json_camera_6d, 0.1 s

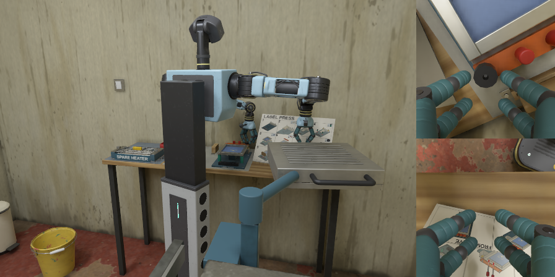R 498 16 1516, 1 97 25, -96 -5 27, 21, tips 19 -18 131, 19 18 131, -19 18 131, -19 -18 131. L 262 16 1874, 2 97 25, -70 -17 70, 32, tips 19 24 131, 19 -24 131, -19 -24 131, -19 24 131. Base. Camera 1426, -2 -97 -25
{"right": {"position": [0.498, 0.016, 1.516], "rotation": [-0.271, 0.242, -0.932, -0.962, -0.053, 0.266], "gripper": 0.021, "thumb": [0.019, -0.018, 0.131], "index": [0.019, 0.018, 0.131], "middle": [-0.019, 0.018, 0.131], "ring": [-0.019, -0.018, 0.131]}, "left": {"position": [0.262, 0.016, 1.874], "rotation": [-0.715, 0.183, -0.675, -0.699, -0.165, 0.695], "gripper": 0.032, "thumb": [0.019, 0.024, 0.131], "index": [0.019, -0.024, 0.131], "middle": [-0.019, -0.024, 0.131], "ring": [-0.019, 0.024, 0.131]}, "base": [0.000, 0.000, 0.000]}

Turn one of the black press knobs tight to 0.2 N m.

{"right": {"position": [0.498, 0.015, 1.516], "rotation": [-0.271, 0.242, -0.932, -0.962, -0.052, 0.266], "gripper": 0.020, "thumb": [0.018, -0.018, 0.131], "index": [0.019, 0.018, 0.131], "middle": [-0.019, 0.018, 0.131], "ring": [-0.019, -0.017, 0.131]}, "left": {"position": [0.262, 0.016, 1.874], "rotation": [-0.736, 0.176, -0.654, -0.677, -0.172, 0.716], "gripper": 0.018, "thumb": [0.018, 0.019, 0.131], "index": [0.019, -0.016, 0.131], "middle": [-0.019, -0.019, 0.131], "ring": [-0.019, 0.016, 0.131]}, "base": [0.000, 0.000, 0.000]}
